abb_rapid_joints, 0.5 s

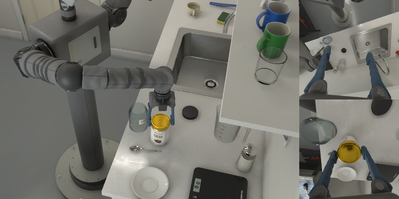R joints 117 10 -119 82 -84 87 -100, 558 -11 128, 0 0 -100, 71 71 0, 84. L joints -7 147 51 85 -94 154 156, 322 241 538, 0 0 -100, 0 100 0, 124. Camera 1122 -765 1276, -43 52 -73, 76 65 2
T_ROB_R: MoveAbsJ [116.9,10.0,-118.7,81.6,-84.4,86.7,-100.1], vmax, fine, tool0;
T_ROB_R: g_MoveTo 83.6;
T_ROB_L: MoveAbsJ [-6.7,146.7,51.3,84.8,-93.9,154.2,156.2], vmax, fine, tool0;
T_ROB_L: g_MoveTo 124.0;

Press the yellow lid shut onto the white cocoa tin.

T_ROB_R: MoveAbsJ [115.0,9.9,-119.3,82.0,-85.2,84.8,-98.7], vmax, fine, tool0;
T_ROB_R: g_MoveTo 69.8;
T_ROB_L: MoveAbsJ [-6.9,146.7,51.2,84.7,-93.9,154.1,156.1], vmax, fine, tool0;
